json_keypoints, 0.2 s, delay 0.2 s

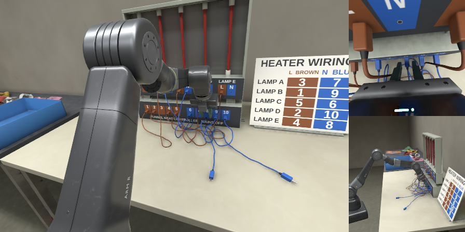R 744 -259 71, 41 -14 -90, -31 -95 0, 27. Base. Camera 45 -176 430, 89 8 -45, 5 -99 -9
{"arm": {"points": [695.7, -242.5, 179.4, 751.7, -236.9, 70.9, 737.0, -281.5, 71.1]}, "base": [0.0, 0.0, 0.000]}

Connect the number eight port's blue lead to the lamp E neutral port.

{"arm": {"points": [657.3, -220.6, 210.8, 714.6, -223.4, 102.2, 689.1, -268.7, 102.3]}, "base": [0.2, -0.1, 0.000]}
